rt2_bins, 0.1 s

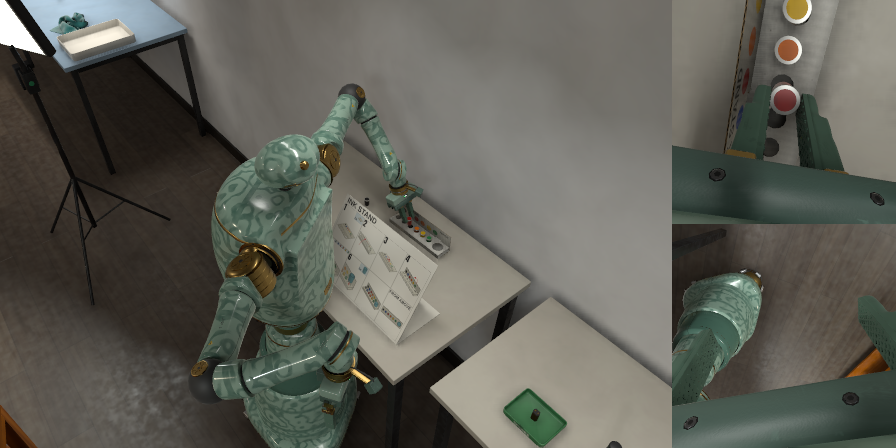R 352 -448 371, 0 0 -100, 0 -100 0, 110. L 276 483 65, 30 -3 -95, -52 -84 -13, 22. Base. Camera 601 -1051 1541, -27 67 -70, 94 34 -3

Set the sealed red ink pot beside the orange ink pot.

0 128 128 128 128 128 128 0 129 128 125 128 128 128 215 128 128 128
